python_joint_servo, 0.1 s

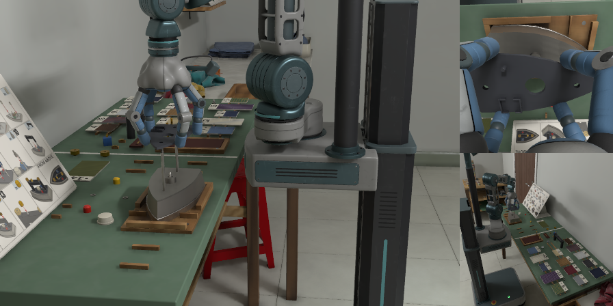R joints -80 41 -10 124 1 65 -6, 301 331 161, 2 0 -100, 72 69 1, 98, tips 0 -70 158, 51 0 157, 0 47 157, -71 0 158. Torso joints 581. Base. Camera -12 1470 493, 15 -94 -31, -99 -15 -2
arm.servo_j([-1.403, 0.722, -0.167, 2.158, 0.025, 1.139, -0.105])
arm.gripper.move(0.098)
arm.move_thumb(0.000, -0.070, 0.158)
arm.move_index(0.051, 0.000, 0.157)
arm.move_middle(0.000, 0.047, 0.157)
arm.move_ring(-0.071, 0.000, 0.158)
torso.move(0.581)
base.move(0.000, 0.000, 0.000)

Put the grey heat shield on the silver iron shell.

arm.servo_j([-1.403, 0.722, -0.161, 2.167, 0.025, 1.123, -0.104])
arm.gripper.move(0.083)
arm.move_thumb(0.000, -0.057, 0.158)
arm.move_index(0.030, 0.003, 0.152)
arm.move_middle(0.002, 0.025, 0.151)
arm.move_ring(-0.052, 0.003, 0.158)
